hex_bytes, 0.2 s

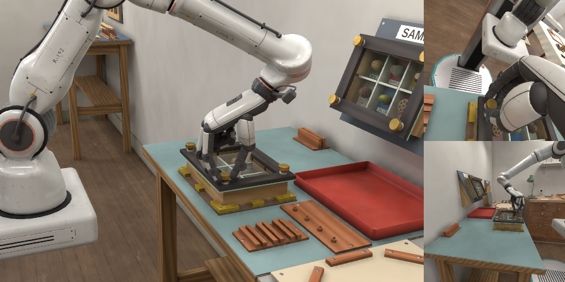R 38 463 1100, 0 100 0, -100 0 2, 16, tips 21 49 176, 34 86 178, 9 85 178, -14 61 79, -31 59 72. Base. Camera 555, 0 33 94, 100 -1 0

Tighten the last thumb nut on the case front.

80F8037FF7F47FDC30FEA80D8187F38008008008017F37FF800800800800800800800800800
